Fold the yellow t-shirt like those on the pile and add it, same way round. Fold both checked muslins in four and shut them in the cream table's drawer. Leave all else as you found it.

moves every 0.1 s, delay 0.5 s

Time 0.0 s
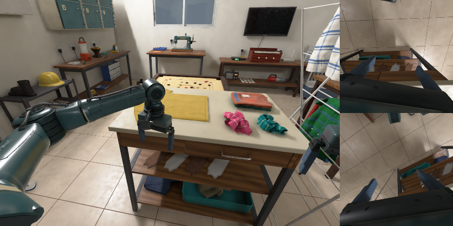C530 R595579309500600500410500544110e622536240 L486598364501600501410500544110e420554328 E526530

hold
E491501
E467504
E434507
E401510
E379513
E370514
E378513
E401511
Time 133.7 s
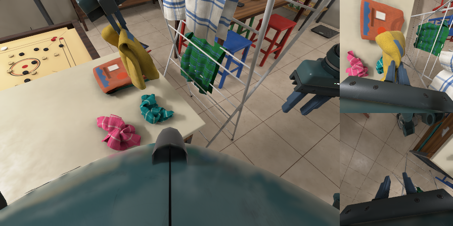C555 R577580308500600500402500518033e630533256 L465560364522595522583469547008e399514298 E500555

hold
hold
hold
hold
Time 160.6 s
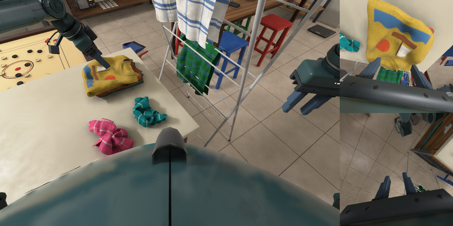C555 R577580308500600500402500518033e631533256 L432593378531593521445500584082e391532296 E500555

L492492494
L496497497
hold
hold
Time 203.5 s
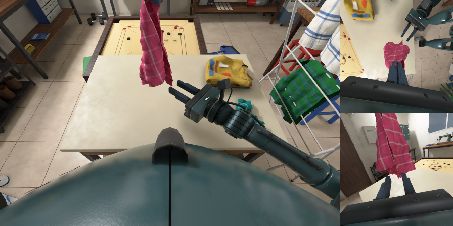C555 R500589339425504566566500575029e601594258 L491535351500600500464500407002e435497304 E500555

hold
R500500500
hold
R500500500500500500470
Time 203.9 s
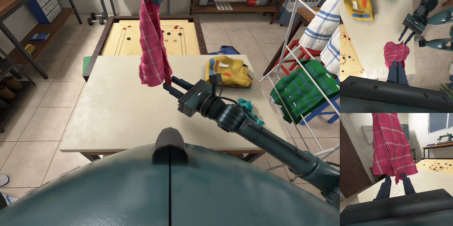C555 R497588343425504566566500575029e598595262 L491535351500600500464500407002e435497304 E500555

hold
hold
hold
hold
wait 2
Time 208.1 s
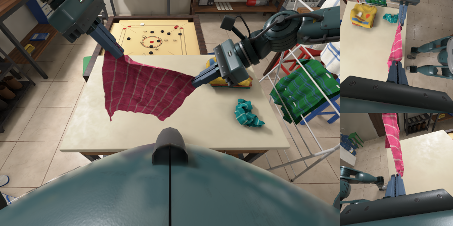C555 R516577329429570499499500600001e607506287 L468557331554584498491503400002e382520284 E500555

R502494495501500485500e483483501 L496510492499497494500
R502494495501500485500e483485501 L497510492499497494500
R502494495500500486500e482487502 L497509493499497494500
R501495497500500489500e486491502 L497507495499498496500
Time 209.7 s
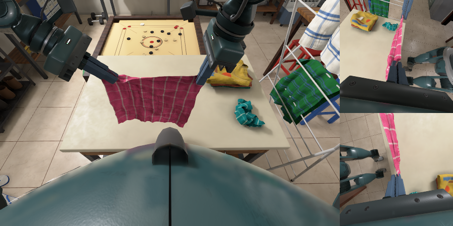C555 R518571324474597500499500600001e590487288 L464567323571571501501500400002e372530271 E500555

hold
hold
hold
hold
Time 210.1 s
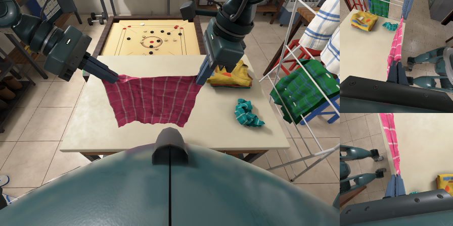C555 R518571324474597500499500600001e590487288 L464567323571571501501500400002e372530271 E500555

hold
hold
hold
hold
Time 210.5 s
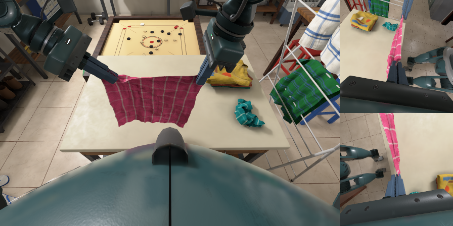C555 R518571324474597500499500600001e590487288 L464567323571571501501500400002e372530271 E500555

hold
hold
hold
hold
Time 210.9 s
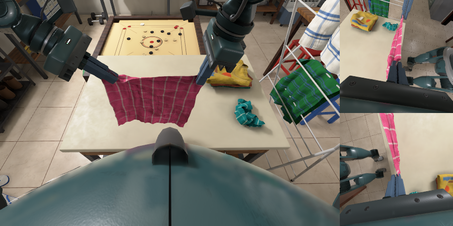C555 R518571324474597500499500600001e590487288 L464567323571571501501500400002e372530271 E500555

hold
hold
hold
hold
R501504496e503504501 L499505497
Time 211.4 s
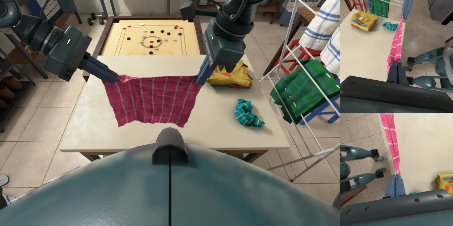C555 R518571324474597500499500600001e590487288 L464567323571571501501500400002e372530271 E500555

R501509492e506507502 L499510493
R501514488e507509504 L499514488
R501516486e508511505 L499517486
R501517485e508513505 L499519486
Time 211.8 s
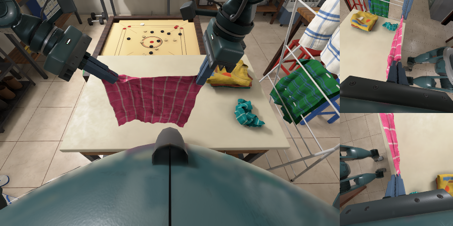C555 R518571324474597500499500600001e590487288 L464567323571571501501500400002e372530271 E500555

R501518486e507514505 L499520486
R501517492e505515507 L499519492
R501517500 L499518499
R501517509 L499517509
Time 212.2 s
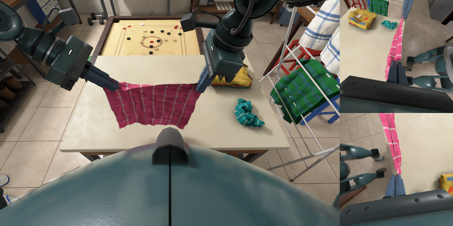C555 R518576320474597500499499600001e593491289 L464573319571571501501500400002e370531268 E500555

R500516516 L498517516
R500515519e498516511 L499516519
R500516519e502520511 L499516519
R501515520501500500500 L499515519501500501500
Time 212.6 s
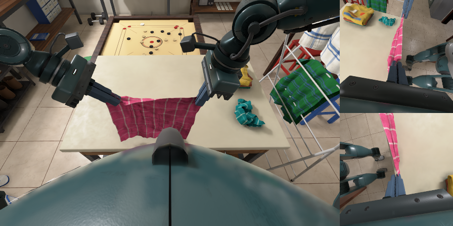C555 R518584316474597500499500600001e595497292 L464581315571571501501500400002e369534266 E500555

R501514520 L499514520502500501500
R500514520502500500500 L498514521502499501500
R500514521 L498514521502499502500
R500514521502500500500 L499514521
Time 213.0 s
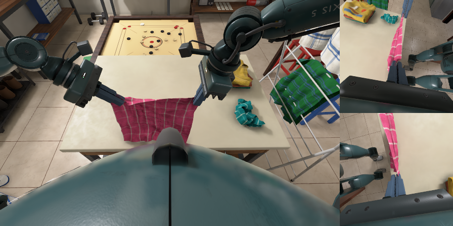C555 R518591324474597500499500600001e593504297 L464588323571571501501500400002e372536272 E500555

R500514521 L499515521502500501500
R501514521502500500500 L499515521502500501500
R500514520 L499514520
R500515520502500499500 L499514520502499502500
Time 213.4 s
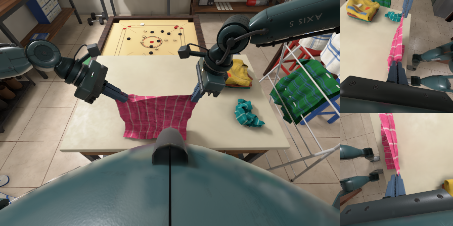C555 R518597333474597502499498600001e591509301 L464595332570572503501502400002e375538277 E500555

R501515520503500499500 L499515520503499502500e510503512
R501516520503500500500 L499516520503500501500
R500516520503500500500 L499516520503500501500
R500516520504500500500 L499516519503499502500
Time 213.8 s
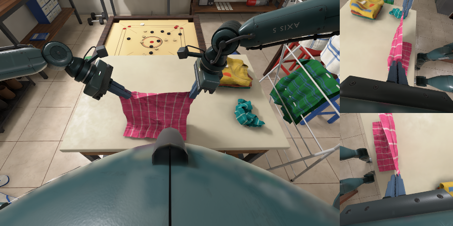C555 R517603341473596504499496600001e588515305 L464601340569572504501504400002e379542283 E500555

R500515520504500500500 L499515519504499501500
R501516520504500500500 L499516519504500501500
R501516520503500500500 L499516520503500501500
R500516520503500500500 L499516519503499501500
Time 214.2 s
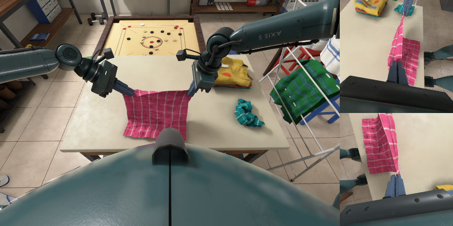C555 R517610350474596507499492600001e585521308 L464608349568573507501508400002e384545288 E500555

R500515520504500500500 L499515519504499502500
R500515519504500500500 L499515519504500502500
R500515519504500500500 L499516519503500501500
R500516520503500499500 L499516519503499501500
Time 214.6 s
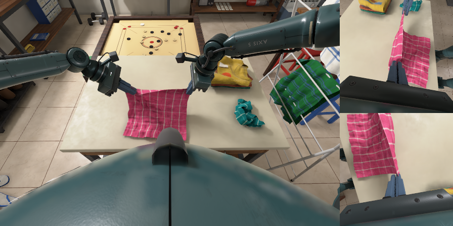C555 R517617358474596512498487599001e581527310 L464615358567574510501513401002e389549292 E500555

R500516520503500499500 L499515518503499501500
R500515519504500500500 L499515518503500501500
R500515518 L499515518503500501500
R501512515503501500500 L499512515503499501500
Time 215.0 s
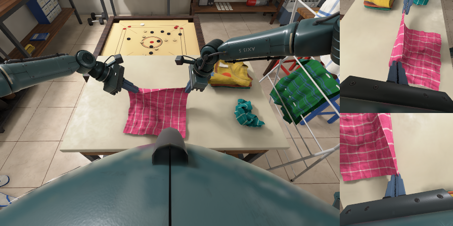C555 R517624367473595517498482598001e577534311 L463622366566574514501518402002e395555296 E500555

R501508510 L499508510
R500503505 L499503505
L500501501
R501500501 L500500500501500500500
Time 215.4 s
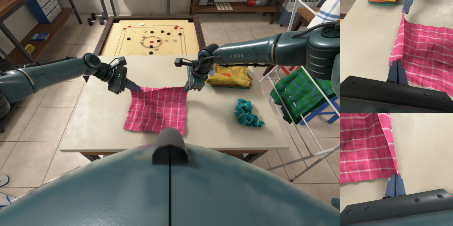C555 R517631375474594521498478598001e572542313 L463629374565574517501522402002e403560300 E500555

hold
hold
R500495497502500500500 L499495499501500501500e494492500
R499489493504501499500e506479501 L498489497503501501500
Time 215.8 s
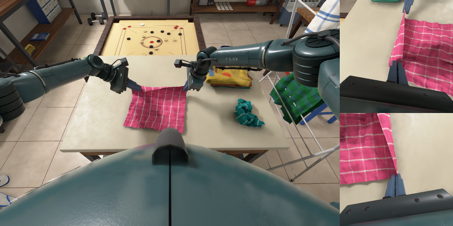C555 R517633378474594523499476597001e570545313 L463631377564574519502523403002e406562301 E500555

R498484489506502499500e509474500 L497482495505501501500
R498482486507502498500e511474499 L497480492505501501500
R498484482506502498500e511477497 L497482489505502501500
R498486479506502499500e513482496 L497487484505502501500
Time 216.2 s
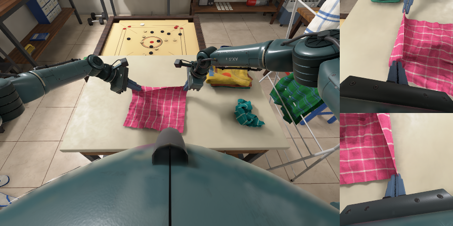C555 R517633377474593524499475597001e571544312 L463630377564574520501525403002e405560300 E500555

R498489478506502499500e512488496 L497488482506501501500
R498491478506503499500e512496496 L497490481505501501500
R497493477506503499500e516504495 L497492479505501501500
R497496476506502499500e516510495 L497497477505501501500
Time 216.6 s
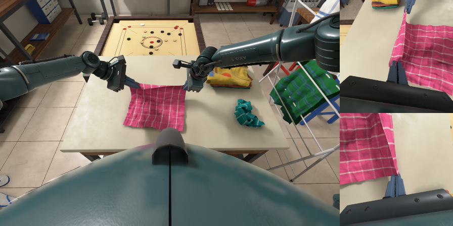C555 R516626371477591534501466594001e575533312 L462623373563574524499532405002e397555297 E500555

R497499476506502498500e509511497 L497499478505501501500
R497501477506502498500e506510498 L496502477505501501500
R498504477506502499500e503509500 L496504477505502500500
R498506477506503499500e500511500 L497506478505502500500
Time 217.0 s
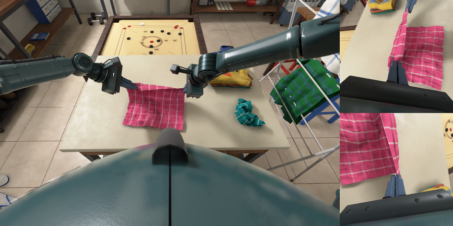C555 R515621361479588543504457590001e582530310 L461618364563572529496539408002e388550291 E500555

R498509477506503498500 L497510478504501501500
R497510478506502498500 L497511479505501501500
R497512479506502499500 L497512481505501500500
R498514480507503499500 L497514481505501500500
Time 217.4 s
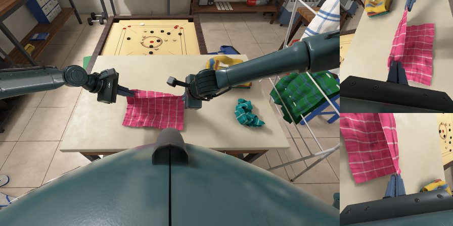C555 R513621351482584551505449586001e585535309 L460618354563570533494547412002e381548285 E500555

R498515481507503498500e486520502 L497515483506501501500
R497516482507503498500e477511506 L497516485506501501500
R497513486506502498500e469499509 L498513488505501500500
R499509492505502498500e466489510 L498509492504501500500
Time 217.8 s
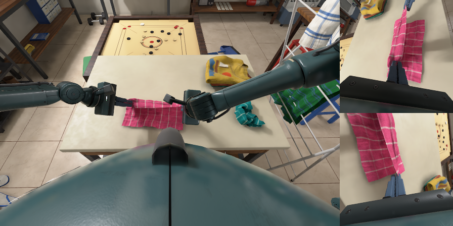C555 R512625341486579560507441580001e583542309 L459623345563568537492553416002e378548280 E500555

Re477489506 L499504496e499504497
R501501499
hold
hold
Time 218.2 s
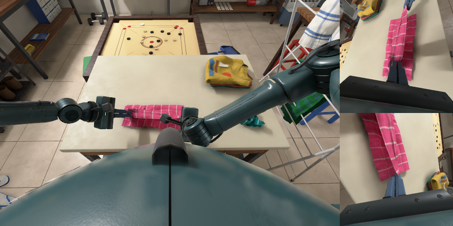C555 R511632333490572568509432573001e574547311 L458630338563565542491560420002e376550276 E500555

hold
hold
L499500501
hold
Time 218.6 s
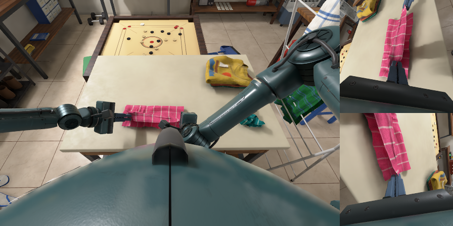C555 R511633332491571570509431572001e568544313 L458631337563565542490561422002e376551276 E500555

L499500501
hold
hold
R500505499501500500500e487496502 L499505502
R500510497502500500500e475492504 L499510503
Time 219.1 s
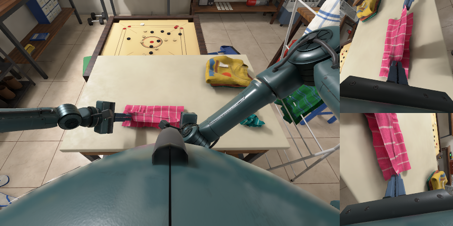C555 R511633332491571570509431572001e568544313 L458631337563565543490561422002e376551276 E500555

R501511496503500499500e472495503 L499511503
R501510497e474496501 L498509504
R501506499501501499500e484499500 L498505503
Re494500500
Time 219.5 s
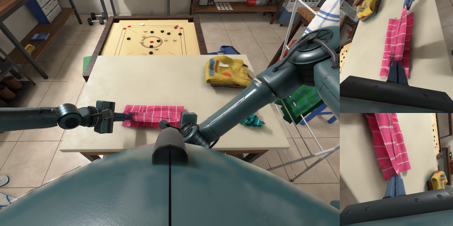C555 R511633332491571570509431571001e566544313 L458631338563565543490561422002e377551277 E500555

hold
R501500499500500500500 L499500500
R501500499
hold
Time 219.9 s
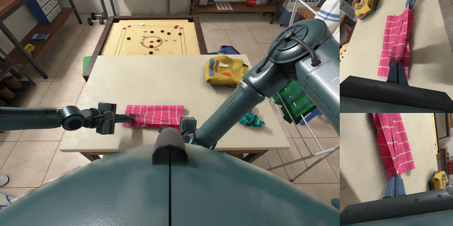C555 R511638331491568572508428569001e556542314 L458635339564565542490561422002e379550281 E500555

hold
hold
hold
R502496502499500500500 L499497504499499501500e498504494
